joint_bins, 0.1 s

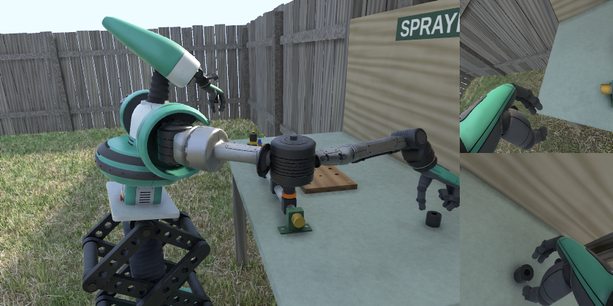R joints 97 55 -84 57 -112 57 -148, 689 -498 63, 1 0 -100, 90 -43 1, 51, tips 15 14 125, 24 80 126, 7 80 126, -10 41 66, -22 39 60. L joints 123 97 -86 113 75 -85 37, 459 476 214, 0 -1 -100, -92 -38 0, 30, tips 15 -24 124, 24 -69 126, 6 -69 126, -10 -40 66, -22 -39 60. Torso joints 180. Base. Camera -117 -974 485, 38 87 -31, 91 -41 -5

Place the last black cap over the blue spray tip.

128 128 128 127 128 128 128 133 128 130 128 128 127 128 128 127 128 128 128 128 128 128 128 128 128 128 128 128 128 128 79 128 128 128 128 128 128 128 128 128 128 128 128 128 128 128 128 128 128 128
